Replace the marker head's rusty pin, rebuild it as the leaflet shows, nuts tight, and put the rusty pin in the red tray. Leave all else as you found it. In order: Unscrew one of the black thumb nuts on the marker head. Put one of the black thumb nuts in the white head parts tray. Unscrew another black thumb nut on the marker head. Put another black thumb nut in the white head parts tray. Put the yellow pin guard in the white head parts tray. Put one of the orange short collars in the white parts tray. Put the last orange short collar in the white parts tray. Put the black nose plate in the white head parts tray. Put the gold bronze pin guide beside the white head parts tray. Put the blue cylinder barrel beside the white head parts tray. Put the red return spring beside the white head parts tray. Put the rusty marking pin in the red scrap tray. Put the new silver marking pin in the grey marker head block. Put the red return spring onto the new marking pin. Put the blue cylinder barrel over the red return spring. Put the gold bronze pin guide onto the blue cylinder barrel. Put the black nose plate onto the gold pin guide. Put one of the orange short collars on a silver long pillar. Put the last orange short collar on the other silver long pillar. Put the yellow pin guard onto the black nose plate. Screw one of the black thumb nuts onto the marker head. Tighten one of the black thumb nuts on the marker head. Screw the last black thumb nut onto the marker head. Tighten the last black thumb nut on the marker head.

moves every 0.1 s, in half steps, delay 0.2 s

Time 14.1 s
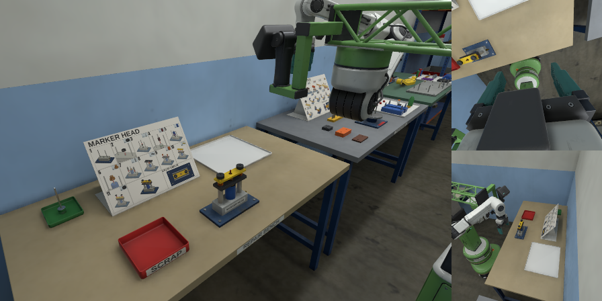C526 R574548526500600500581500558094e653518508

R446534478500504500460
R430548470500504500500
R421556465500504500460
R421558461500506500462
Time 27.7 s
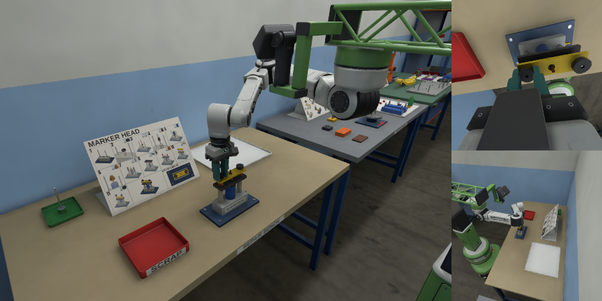C526 R494627454500600500551500586027e542544521

R500498500500384500500
R500500500500384500500e499486498
R500500500500384500500
R500500500500384500500e499486498
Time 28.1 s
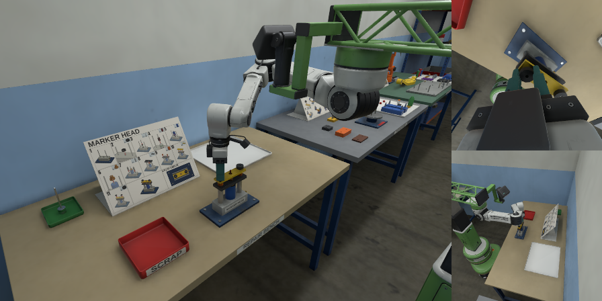C526 R494627454500600500469500595027e541541521

R500500500500384500500
R500500500500384500500e499488498
R500498500500384500500
R501500497500384500500e499484498
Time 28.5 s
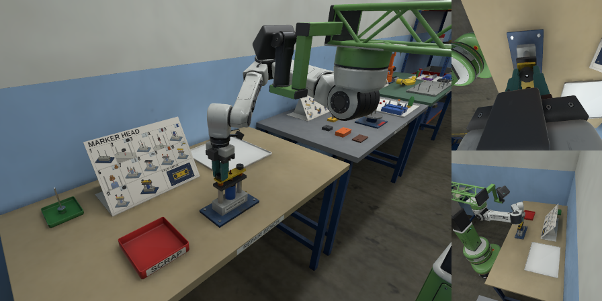C526 R494627454500600500408500540027e541539520

R501500497500384500500
R501500497500384500500
R502500499500384500500e498490496
R502500499500384500500
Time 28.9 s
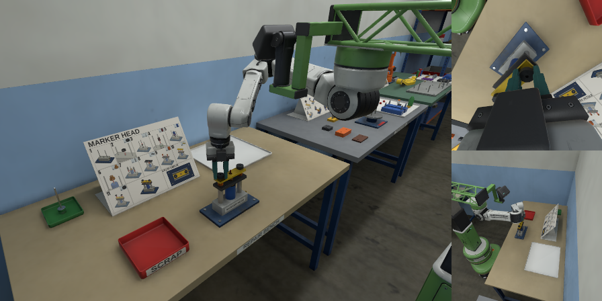C526 R494627454500600500405500468027e541537519

R502500499500384500500e498488495
R502500499500384500500
R502500499500382500500e498490495
R502500499500384500500
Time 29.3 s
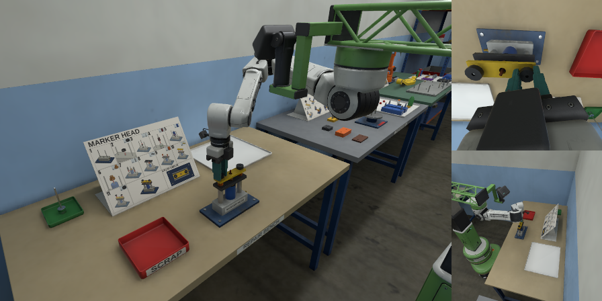C526 R494627454500600500461500408027e540534518

R502500499500384500500e498488496
R502500499500384500500
R502500499500384500500
R502500499500410500500e498494496
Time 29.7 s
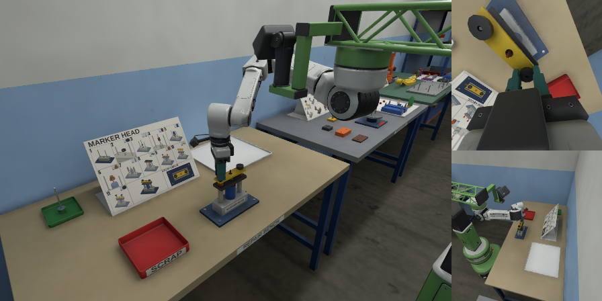C526 R494627454500600500553500415027e540532518

R502500499500454500500
hold
hold
hold
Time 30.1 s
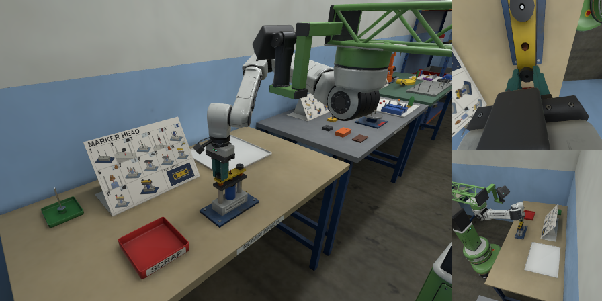C526 R494627454500600500576500435027e540531517

R502500499500500500510
hold
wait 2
R500498500
hold
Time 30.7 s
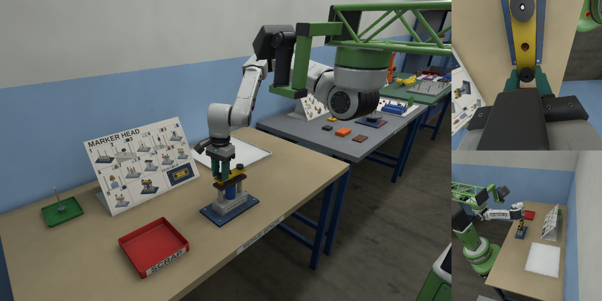C526 R494627454500600500576500436037e540531517

R498498501500526500500
R500500500500570500500
R500500500500604500500e501506502
R500500500502614499500
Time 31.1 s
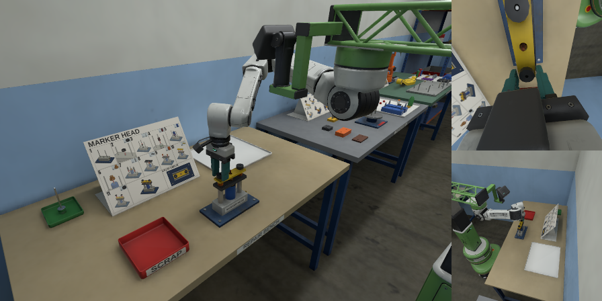C526 R494627454500600500560500420037e540532518

R500498500502616499500
R500500500500616500500e502508504
R500500500500616500500
R500500500500616500500e502506504
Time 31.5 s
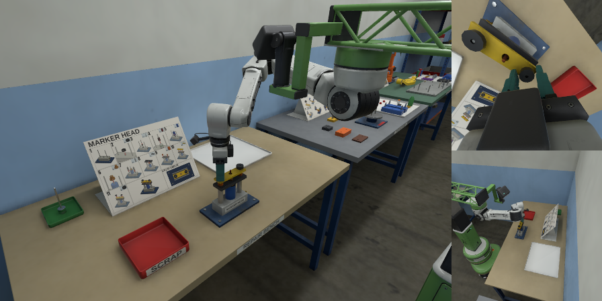C526 R494627454500600500480500402037e540534518

R502500499500616500500
R502500499500616500500e501508502
R500500500500616500500
R500498500500616500500e501510502
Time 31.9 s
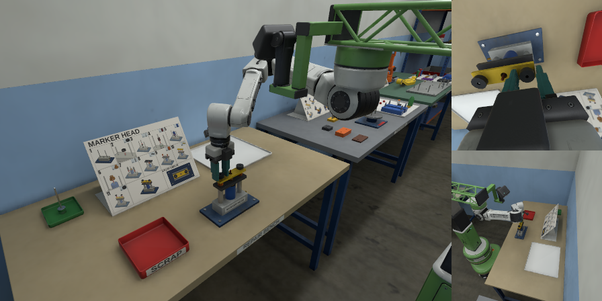C526 R494627454500600500413500450037e541536519

R500498500500616500500
R500498500500616500500e500508500
R500500500500616500500
R500500500500616500500e501510502
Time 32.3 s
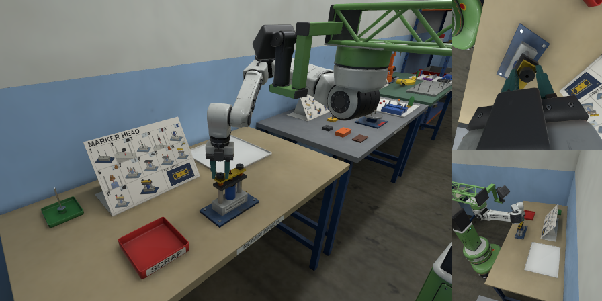C526 R494627454500600500409500542037e541538520

R502500499500616500500
R502500499500616500500e501510502
R500500500500616500500
R500498500500614500500e501510502
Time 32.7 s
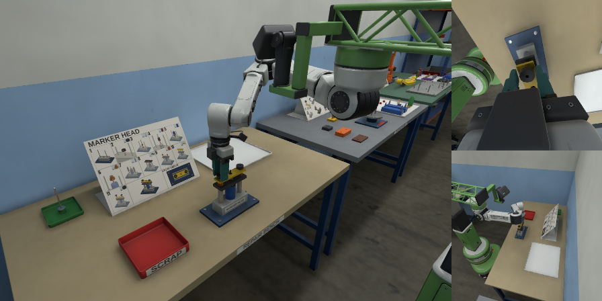C526 R494627454500600500471500596037e542540521

R500500500500616500500
R500500500500616500500e501512502
R500500500500616500500
R500498500500616500500e504510505
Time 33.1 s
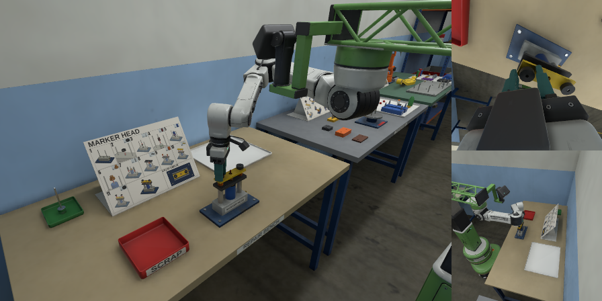C526 R494627454500600500543500590037e542543521

R500500500500616500500
R500498500500616500500e504512505
R500498500500590500500
R502500499500546500500
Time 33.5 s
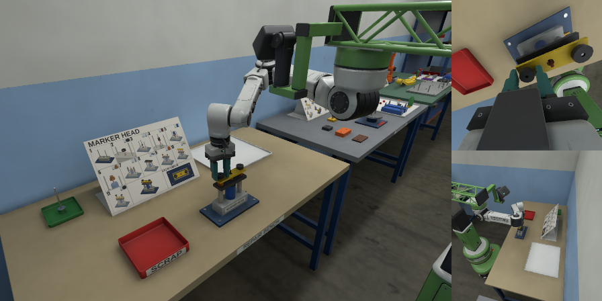C526 R494627454500600500596500528037e542546522

hold
hold
hold
R500500500500498500463
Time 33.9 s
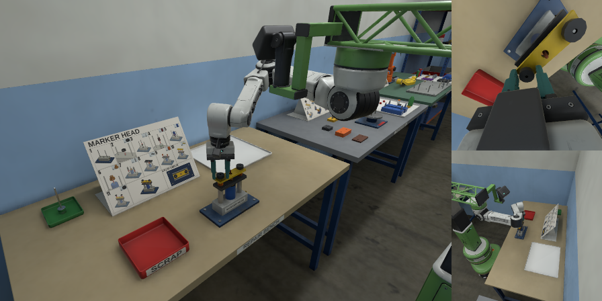C526 R494627454500600500600500508037e543547522

hold
hold
hold
hold
hold
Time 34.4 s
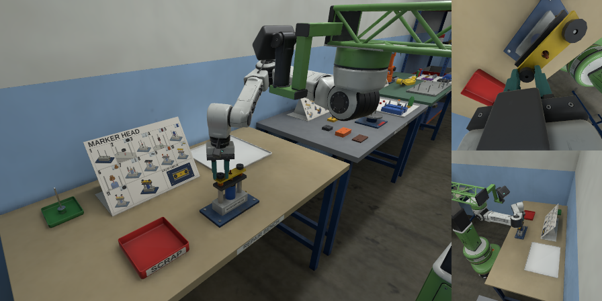C526 R494627454500600500600500508027e543547522

R502498499500476500500
R502498499500430500500e500486500
R502498499500396500500
R502498499500384500500e499482498
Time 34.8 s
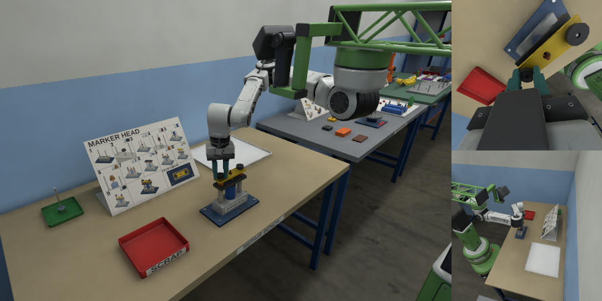C526 R494627454500600500595500530027e542546522

R502498499500384500500
R502498499500384500500e499484498
R502498499500382500500
R502498499500382500500e499484498
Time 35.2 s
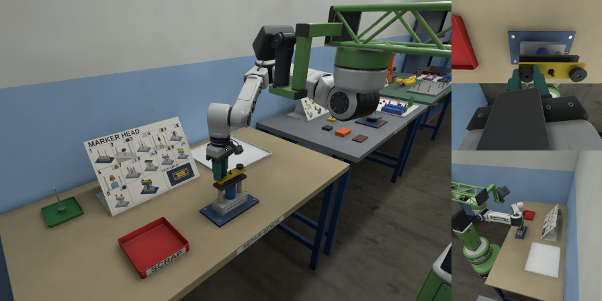C526 R494627454500600500532500595027e542543521

R502498499500382500500
R502498499500382500500e498482496
R502498499500384500500
R502498499500384500500e498486496
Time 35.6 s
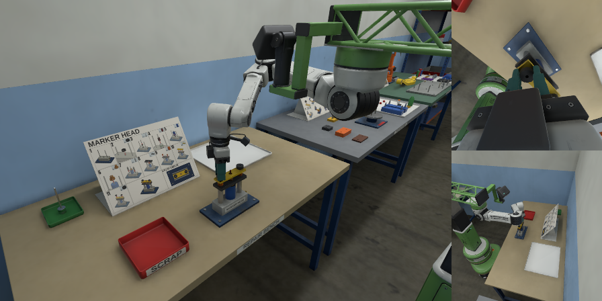C526 R494627454500600500449500586027e541540521

R502498499500382500500
R502498499500382500500e498484496
R502498499500384500500
R502498499500384500500e498488496
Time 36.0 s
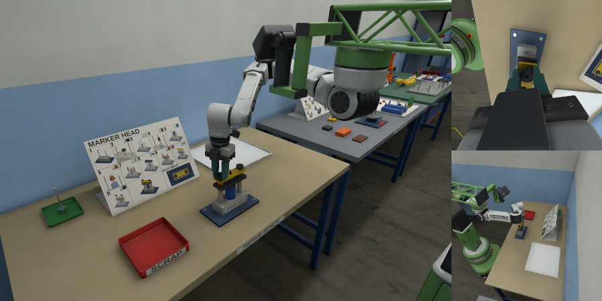C526 R494627454500600500404500529027e541538520

R502498499500382500500
R500498500500382500500e498488496
R500498500500384500500
R500498500500384500500e498486495
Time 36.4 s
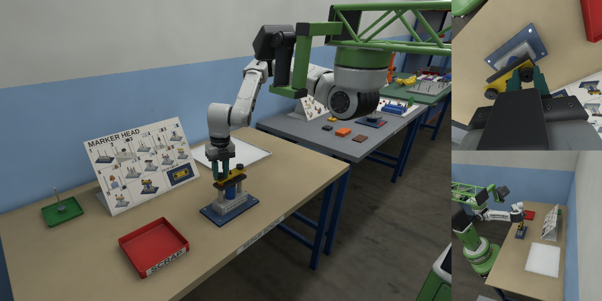C526 R494627454500600500415500448027e541536519

R500498500500384500500
R502498499500384500500e498488495
R500498500500384500500
R500498500500384500500e498490496
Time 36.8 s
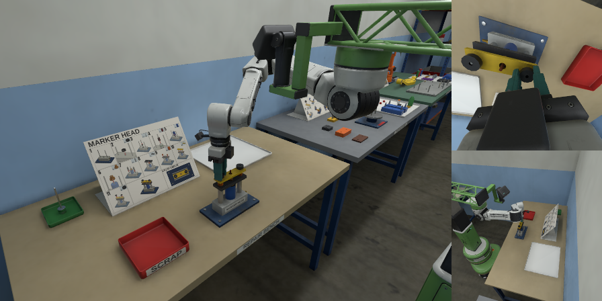C526 R494627454500600500493500400027e540534518

R500498500500384500500
R500498500500384500500e498488496
R500498500500408500500
R500498500500454500500
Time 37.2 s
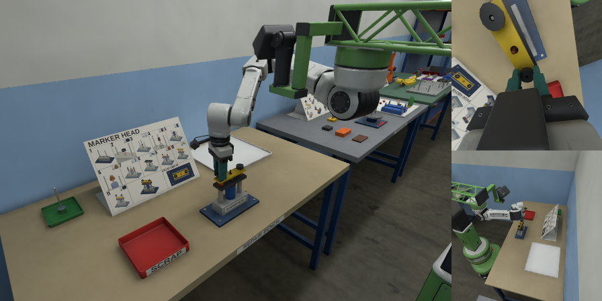C526 R494627454500600500562500422027e540532518

hold
hold
R500498500500500500510
hold
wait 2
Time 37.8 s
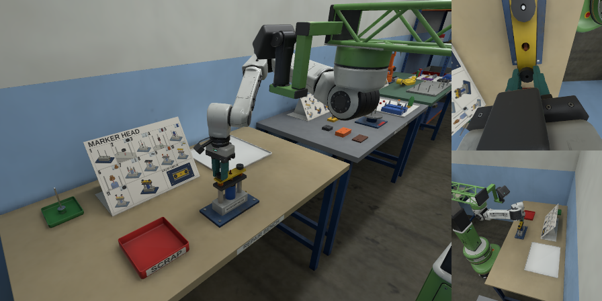C526 R494627454500600500577500436027e540532517

hold
R502500499
R502500499500508500500
R502500499500546500500
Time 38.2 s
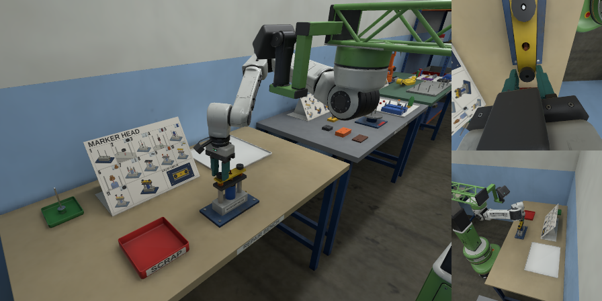C526 R494627454500600500576500435037e540532517

R500500500500588500500e501504502
R500500500500612500500
R500498500500616500500e500506500
R500500500500616500500
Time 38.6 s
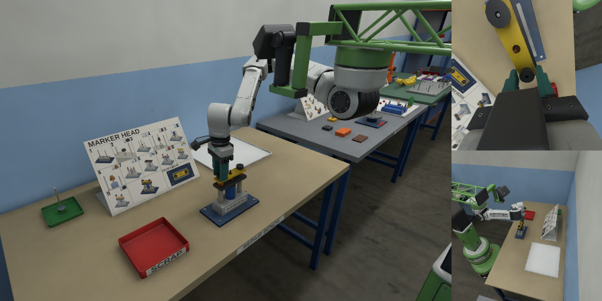C526 R494627454500600500533500406037e540533518

R500500500500616500500e501506502
R500500500500616500500
R500498500500616500500e501506502
R500500500500616500500
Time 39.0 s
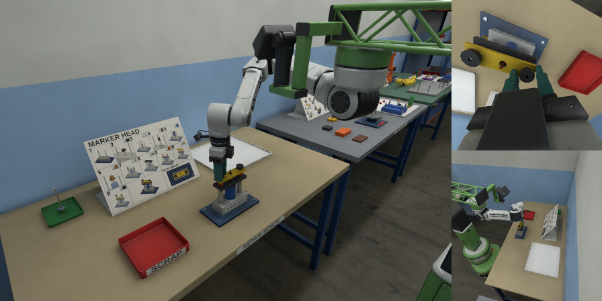C526 R494627454500600500442500418037e540534519

R502500499500616500500e501508502
R502500499500616500500
R499498498500616500500e501508502
R500498500500616500500
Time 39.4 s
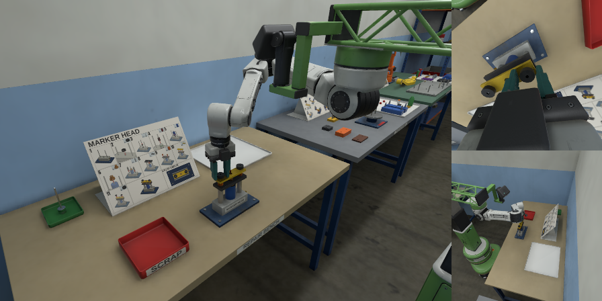C526 R494627454500600500401500489037e541536520

R500498500502616499500e498508501
R500500500500616500500
R500500500500616500500e501510502
R502500499499616498500
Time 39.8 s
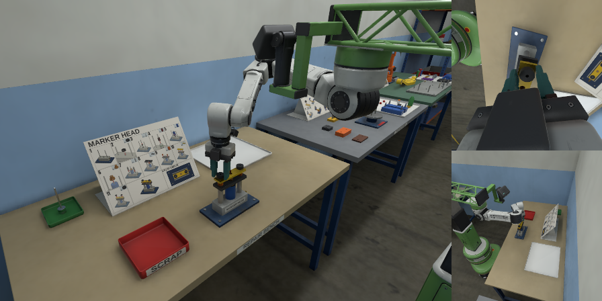C526 R494627454500600500419500559037e541539520

R500500500500616500500e501508502
R500500500500616500500
R502500499500614500500e501510502
R500500500500616500500
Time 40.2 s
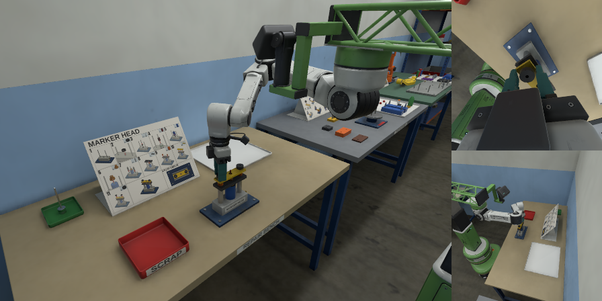C526 R494627454500600500501500600037e542541521

R500498500500616500500e504508505
R500498500500616500500
R500500500500616500500e504512505
R500500500500616500500
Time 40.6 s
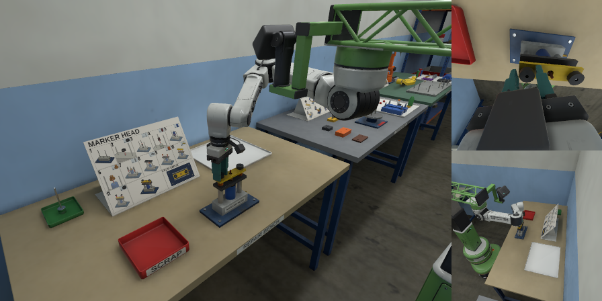C526 R494627454500600500576500565037e542544521

R500500500500608500500e501512502
R499498498500568500500
R500500500501526502500
hold
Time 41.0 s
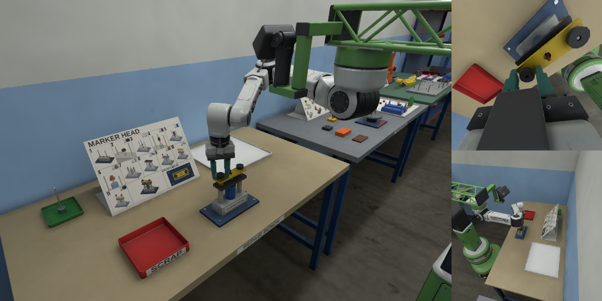C526 R494627454500600500599500511037e542546522

hold
hold
R502498499500500500463
hold
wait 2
